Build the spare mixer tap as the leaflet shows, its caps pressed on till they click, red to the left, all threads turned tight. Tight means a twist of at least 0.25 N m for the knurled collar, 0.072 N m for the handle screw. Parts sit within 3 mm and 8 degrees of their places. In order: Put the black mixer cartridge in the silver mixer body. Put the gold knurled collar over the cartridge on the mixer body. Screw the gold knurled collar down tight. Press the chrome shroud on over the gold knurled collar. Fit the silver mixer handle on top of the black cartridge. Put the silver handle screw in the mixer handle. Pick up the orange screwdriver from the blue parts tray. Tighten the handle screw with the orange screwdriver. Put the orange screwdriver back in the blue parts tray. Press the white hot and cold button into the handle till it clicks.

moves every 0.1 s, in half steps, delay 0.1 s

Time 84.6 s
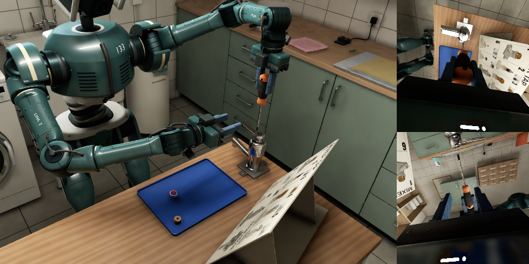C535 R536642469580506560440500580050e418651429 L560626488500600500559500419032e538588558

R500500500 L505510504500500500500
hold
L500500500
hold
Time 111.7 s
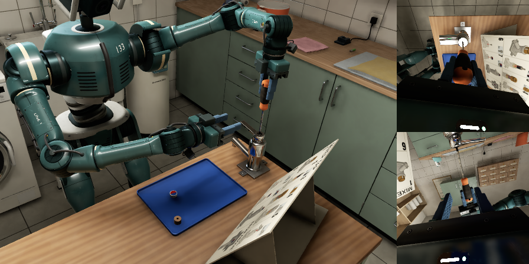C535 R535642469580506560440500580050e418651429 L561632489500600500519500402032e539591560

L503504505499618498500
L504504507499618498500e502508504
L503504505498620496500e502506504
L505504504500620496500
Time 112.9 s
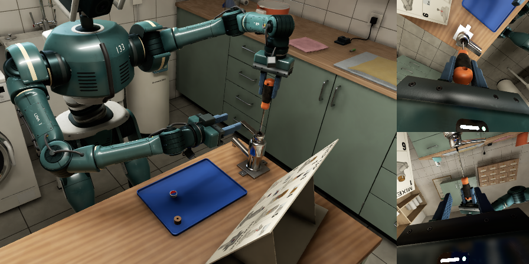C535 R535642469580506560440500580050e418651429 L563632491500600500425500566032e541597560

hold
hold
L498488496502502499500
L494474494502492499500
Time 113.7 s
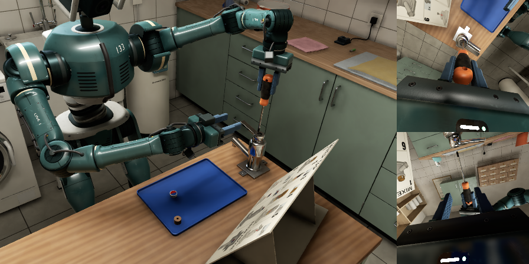C535 R535642469580506560440500580050e418651429 L560627488501600500409501542032e540592557

L461498469499388503500e493484483
L460496467501386502500e492484481
L461496469501386502500e491482480
L461498469501386502500e489478479
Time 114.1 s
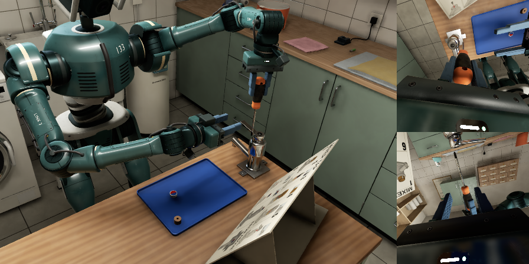C535 R536642469580506560440500580050e418651429 L552627481500600500407500462032e538589553

L461498469501386502500e489478479
L461496469502386504500e488478477
L461496469501386502500e485476476
L461498469501386502500e483476477
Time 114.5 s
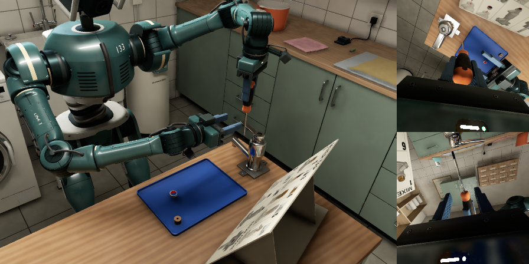C535 R536642469580506560440500580050e418651429 L543627475500600500466500406032e535584548

L461496469501388502500
L462496473501394502500
L470498478501416502500
L480500484501440502500
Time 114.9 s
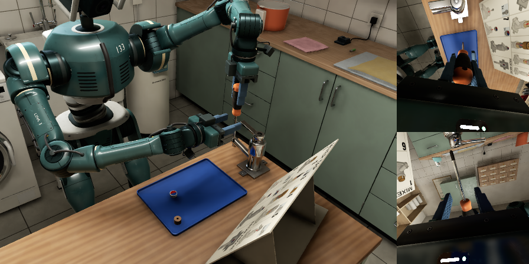C535 R536642469580506560440500580050e418651429 L535626468501600500542500409032e532579543

L491498491499468503500
hold
L501500502500498500500
L500500500
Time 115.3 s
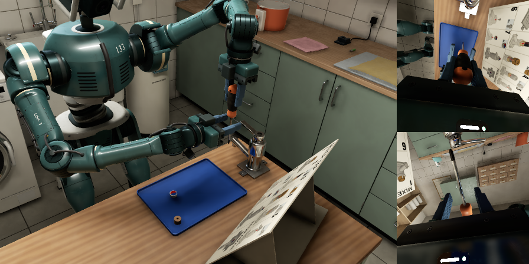C535 R536642469580506560440500580050e418651429 L534626467499600500560500420032e531579542

hold
hold
R500500500500500500460
R500500500500500500460
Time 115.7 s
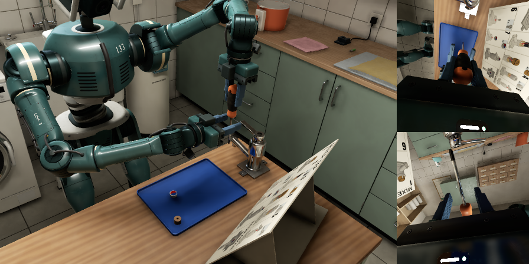C535 R536642469580506560440500580050e418651429 L533626467500600500560500420032e531579542

R500500500500500500460
R500500500500500500460
hold
hold
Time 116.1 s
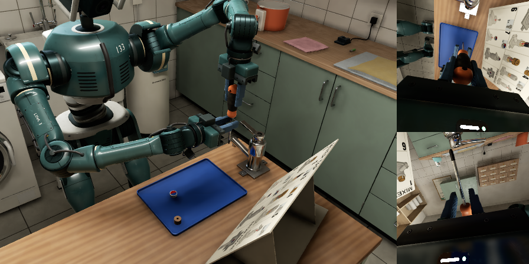C535 R536642469580506560440500580017e418651429 L533626467500600500560500420032e531579542

hold
hold
hold
hold
L500500500500500500523
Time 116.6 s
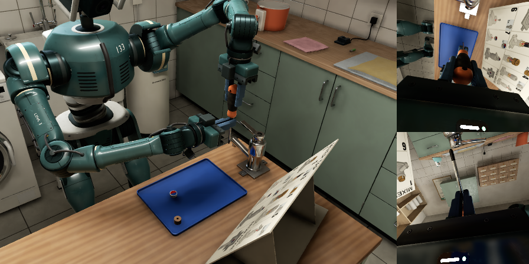C535 R536642469580506560440500580005e418651429 L533626467500600500560500420032e531579542

hold
hold
hold
hold
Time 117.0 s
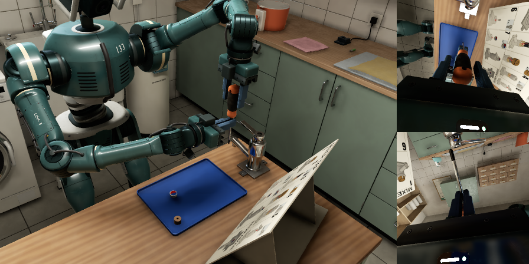C535 R536642469580506560440500580005e418651429 L534626467500600500560500420055e531579542

hold
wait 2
R500526500
R498556501
R494576501497500504500
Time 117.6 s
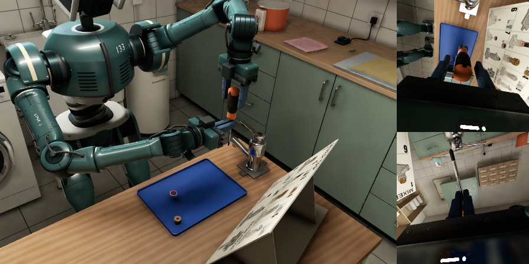C535 R535648469580506560440500580005e417655430 L533626467500600500560500420055e531579542

R485580501490500510500
R467578502477500529500
R450572504466500546500
R436566500459500554500
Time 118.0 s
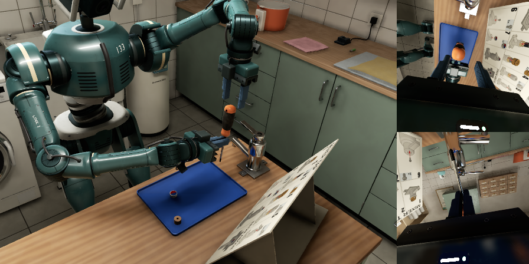C535 R529664470576529558440500580005e413649424 L533626467500600500560500420055e531579542

R431566499457500555500e502360458
R433564498459500554500e513372482
R430564497460500556500
R428562498460500556500
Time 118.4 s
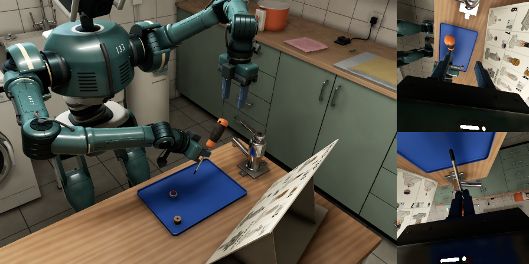C535 R514679469555572542439501579005e416622419 L534626467500600500560500420055e531579542

R427558496460500556500
R426558497460500556500
R427556496459500554500
R435552497461500550500
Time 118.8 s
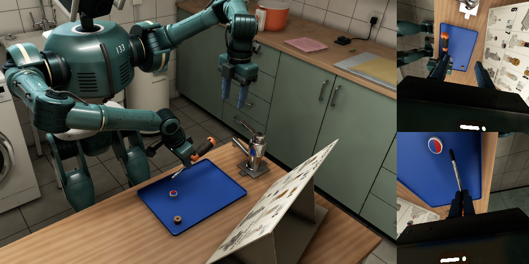C535 R498691468520597515439500579005e425610427 L533626467500600500560500420055e531579542

R444548496467500543500
R465550498480500527500
R486550499
R496540500
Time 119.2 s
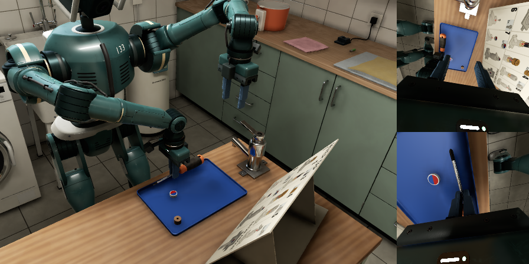C535 R490702467500600499439500579005e433612434 L534626467500600500560500420055e531579542

R501524502
R501512502
hold
hold
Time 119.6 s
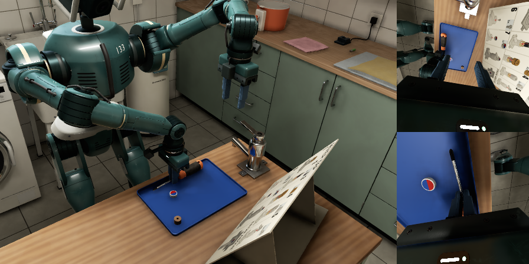C535 R490705468500600500439500579005e434614434 L534626467500600500560500420055e531579542

hold
hold
R500498500500500500513
hold
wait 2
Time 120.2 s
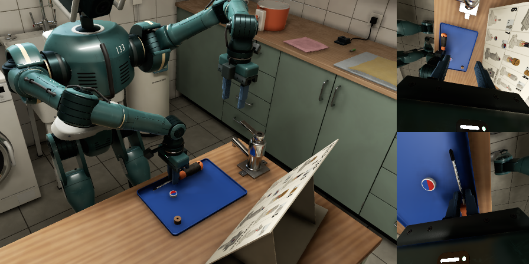C535 R490705468500600500439500579018e434614434 L533626467500600500560500420055e531579542

hold
hold
R500474500e498478501
R495446498
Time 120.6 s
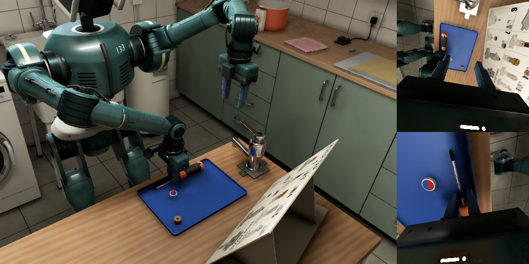C535 R490705468500600500439500579018e433612434 L534626467500600500560500420055e531579542

R475422488
R453414480
R429416470
R416430466 L497502499
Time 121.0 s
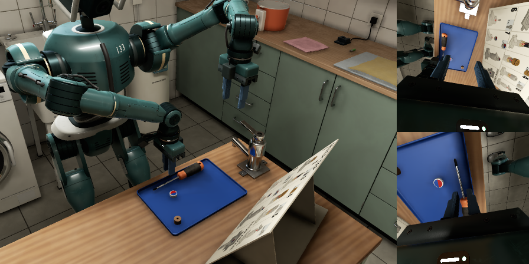C535 R483688465500600500439501579018e423600428 L534626467500600500560500420055e531579542

R406442460 L486522496500504500500
R400452459e398456462 L474544489500510500495
R397460456e391466466 L459570483500518500500
R394468455e382474471 L447588478499522498492
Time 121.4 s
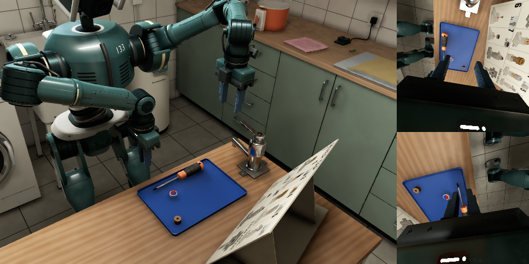C535 R463676456501600500439501579018e401590419 L530632465500600500556500417051e532581540

R391474454 L441596475499522498500
R391478454 L439596476500522500496e499520460
R393482453 L437598477500524500500
R398486455 L439598476500524500497
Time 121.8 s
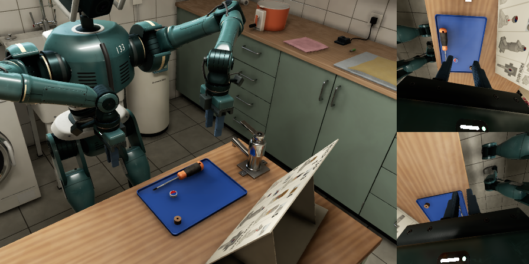C535 R441670447501600500439500579018e373589415 L517653461500600500541500409043e532586532

R420494466 L442598477500522500500
R445498478 L442598477500522500496
R471500488e467504506 L445598478498524501500
L445602478498524501500
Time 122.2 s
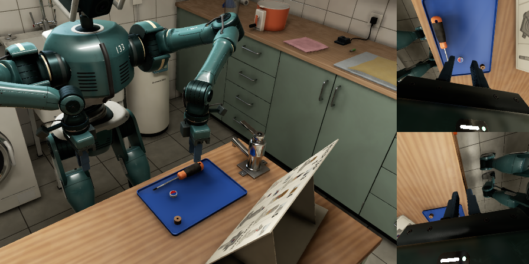C535 R426668440501600500439500579018e357593417 L504674456500600501524501403036e531594520

L448600480500522500500
L454596482500520500500
L466574487498516501500
L477550492498512501500
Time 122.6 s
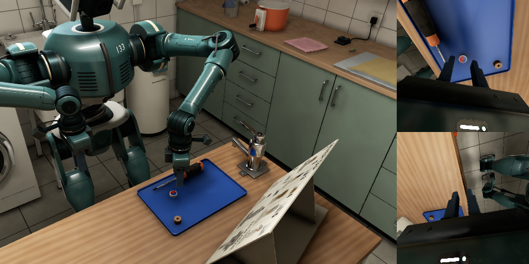C535 R425669440500600500439500579018e357592417 L494695452500600501508501400036e526605509

R500500500 L488526495
L496508497499502498500
L500500500
L501500502500500500500
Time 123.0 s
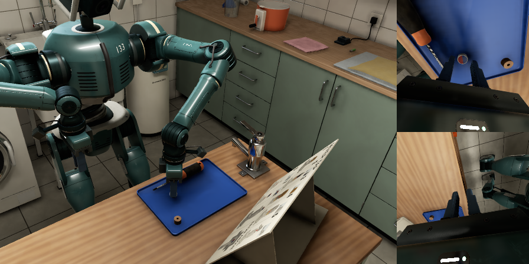C535 R425669440500600500439500579018e357592417 L492700451500600500504500400036e525607507

hold
hold
L500506500
L500514500
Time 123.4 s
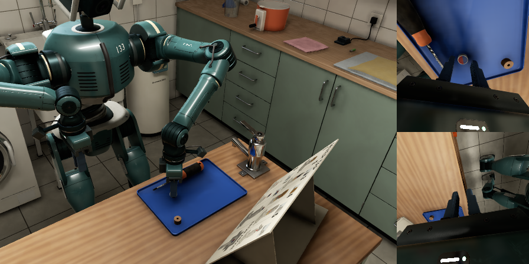C535 R425669440500600500439500579018e357592417 L492700451500600500504500400036e526607507

L501518502
L500514500
L502508499
hold
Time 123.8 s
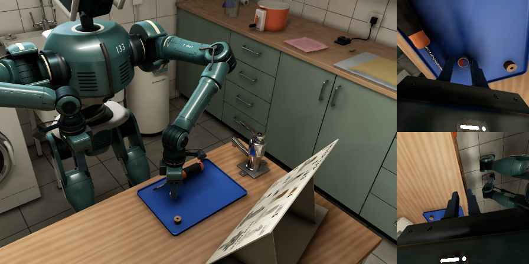C535 R425669440500600500439500579018e357592417 L492703451500600500504500400036e525609506

hold
L500500500500500500464
hold
hold
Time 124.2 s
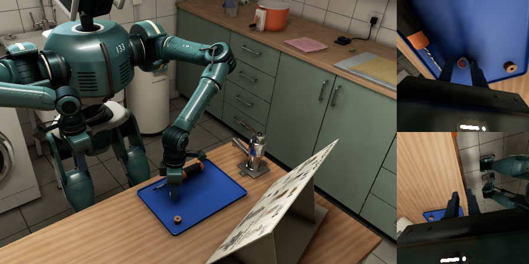C535 R425669440500600500439500579018e357592417 L492703451500600500504500400027e525609507

hold
hold
hold
L501474502500502500500
L507446505500508500500
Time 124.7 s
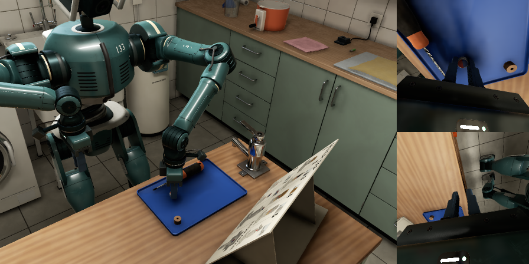C535 R425669440500600500439500579018e357592417 L492703451500600500504500400022e526608507

L525422512500524500500
L543412525500540500500
L562412535500548500500e534454570
L575422541500550500500
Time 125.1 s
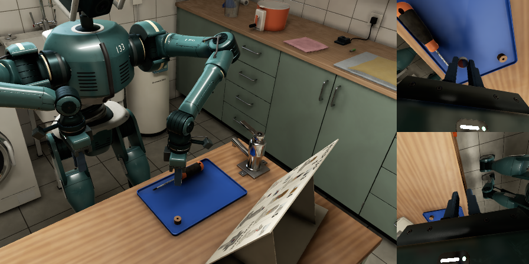C535 R425669440500600500439500579018e357592417 L499686455500600500483500401022e531599518

L583432544500550500500
L587440548499550498500
L592448548499550498500
L595454549499550498500
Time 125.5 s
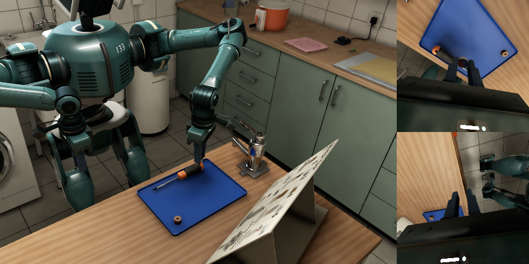C535 R425669440500600500439500579018e357592417 L516672464500600499449499414022e538596536

L597460552499550498500
L599466553501550497500e512502573
L599470553501550497500e508504561
L599474553501550497500e507510555
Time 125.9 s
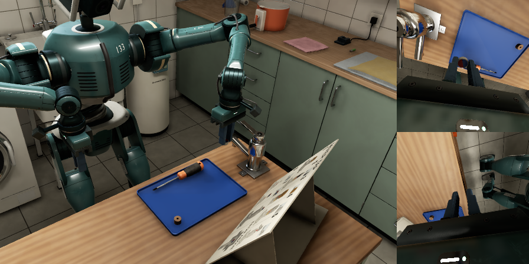C535 R425669440500600500439500579018e357592417 L537664475500600499422500438022e541597552

L598480551499550498500e506514549
L593488550500546500500e503514539
L574496540500536500500
L551500527501526497500
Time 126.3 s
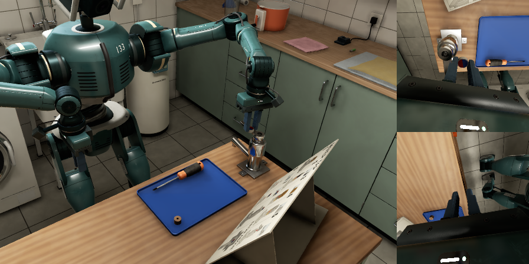C535 R425669440500600500439500579018e357593417 L557660486499600500405499468022e542600561

L525502513501514497500
L509502504
hold
hold
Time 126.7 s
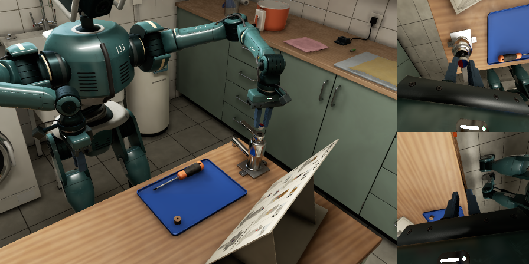C535 R425669440500600500439500579018e357593417 L562660489500600500403500476022e542601561

hold
L500508500508502502500
L501518502514502504500
L501524502518502504500
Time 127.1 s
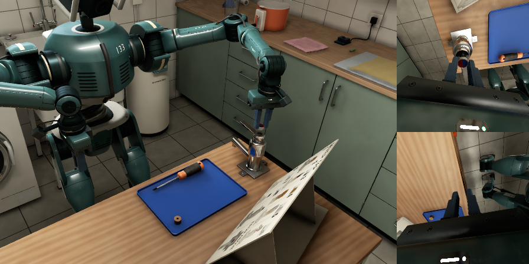C535 R425669440500600500439500579018e357593417 L562662489499600505403500477022e542601558

L499524503516500505500
L498518501511500503500
L500512500
L502506499
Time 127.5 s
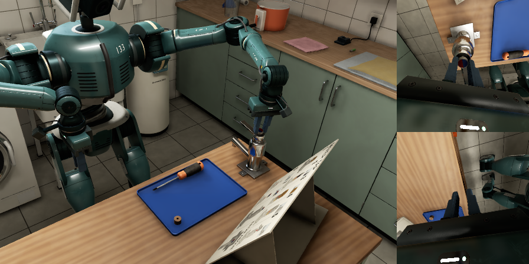C535 R425669440500600500439500579018e357593417 L562666489497599513403500477022e543602554

L501502497
L502502495
L502502495497500499500
L501502497486500496500
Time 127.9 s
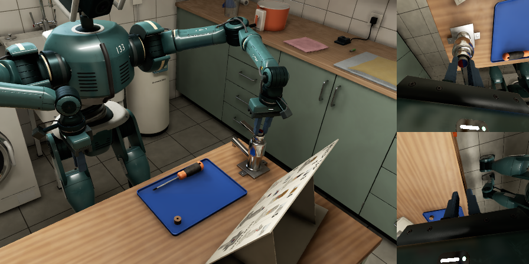C535 R425669440500600500439500579018e357593417 L562666489497599513403500477022e543602553

L500500500477500495500
L500500500479500495500
L500502500489500497500
L500504500
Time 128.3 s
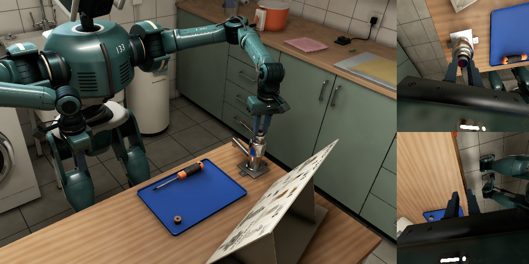C535 R425669440500600500439500579018e357593417 L562667489500600501403500477022e543603561

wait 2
L500508500
L500514500
L500520500
L501526502498500501500
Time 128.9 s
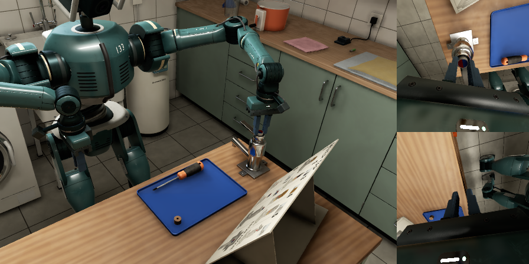C535 R425669440500600500439500579018e357593417 L562667489501600500403501477022e543604561

L501530502
L502532499
hold
hold
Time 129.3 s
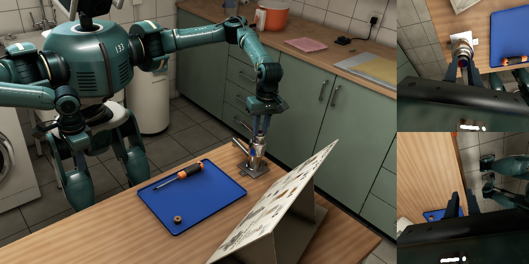C535 R425669440500600500439500579018e357593417 L562667489501600499403501477022e543604562

hold
L500522500
L500512500
L500504500
L500498500
hold
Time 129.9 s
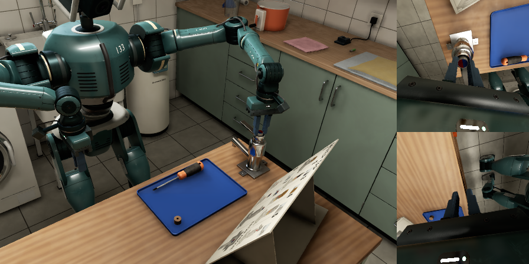C535 R425669440500600500439500579018e357593417 L562667489500600499403500477022e543604562

L500496500
hold
hold
L500496500500500500514
hold
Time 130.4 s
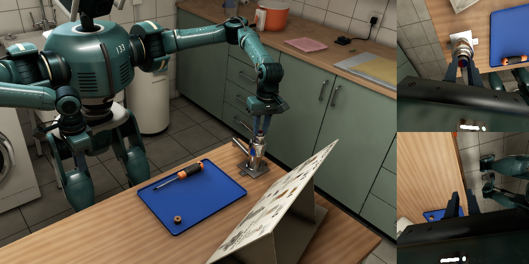C535 R425669440500600500439500579018e357593417 L562667489500600499403500477027e543604562

hold
hold
hold
L500502500
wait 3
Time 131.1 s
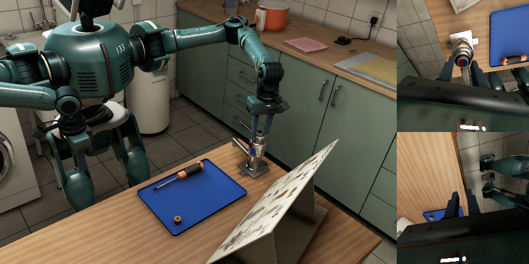C535 R425669440500600500439500579018e357593417 L562666489500600499403500477036e543604562

L500478500e497486499
L499454503500500500503
L491438509
L482436521500500500509
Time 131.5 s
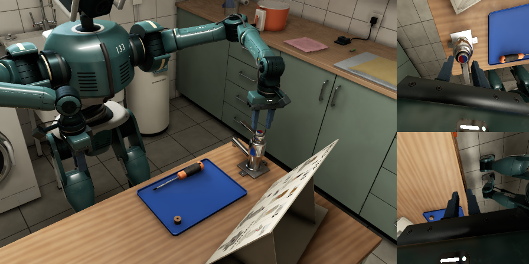C535 R425669440500600500439500579018e357592417 L562658490500600499403500477039e542601563

L470444541
L459456559501500502509
L452464567
L451468565502500499504
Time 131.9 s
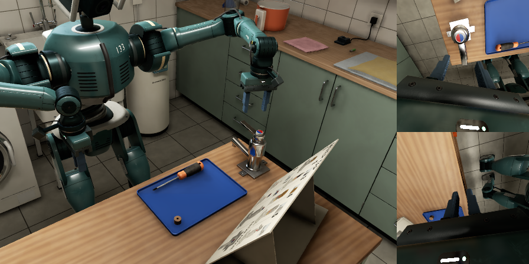C535 R425669440500600500439500579018e357592417 L554648500500600499403500477057e540601575

L461474553502500499500
L473482538e490504535
L485492519
hold
